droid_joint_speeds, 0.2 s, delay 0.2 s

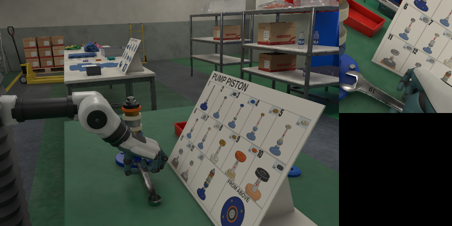R joints 7 31 79 35 -48 5, 485 -438 824, 6 14 -99, 98 -18 3, 21, tips 17 21 106, 17 72 108, 7 43 74, -10 40 66, -22 39 59. Torso joints 444. Base. Camera 265 -1150 1209, 36 89 -29, 92 -39 -4

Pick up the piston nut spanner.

[0.00, 0.01, 0.04, 0.00, -0.04, -0.12, 0.77, 0.000, 0.000, 0.000, 0.000, 0.000, 0.000, 0.000, 0.000, 0.000, 0.000, 0.000, 0.000, 0.000, 0.000, 0.000, 0.000, 0.000, 0.000, 0.00]
